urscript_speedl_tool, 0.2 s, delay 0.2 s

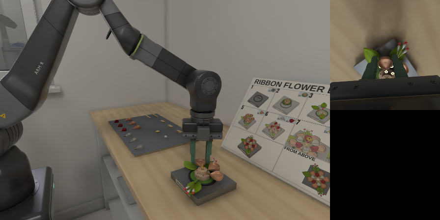R 103 295 517, 0 100 0, 100 0 -6, 32. Base. Camera 346, 0 27 96, 100 1 0

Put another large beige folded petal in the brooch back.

speedl(in_tool([0.000, 0.000, 0.000, 0.00, 0.00, 0.00]), a=5)
rq_move(169)
set_base([0.000, 0.000, 0.00])
